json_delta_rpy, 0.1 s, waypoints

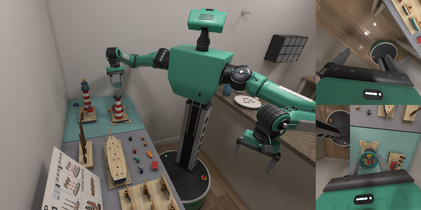R 293 -464 300, 7 20 -98, 95 -32 1, 55. L 442 420 292, 0 0 -100, 0 -100 0, 110. Base. Camera 1039 357 782, -73 -47 -50, -57 82 7

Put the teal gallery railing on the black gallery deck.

{"right": {"position": {"x": 1.3, "y": -0.1, "z": -3.7}, "rotation": {"roll": 0.1, "pitch": 0.3, "yaw": -0.2}, "grip": 0.46}, "left": {"position": {"x": 0.8, "y": -0.4, "z": -0.6}}, "base": {"forward": 0.0, "left": -0.3, "turn_left": 0.0}}
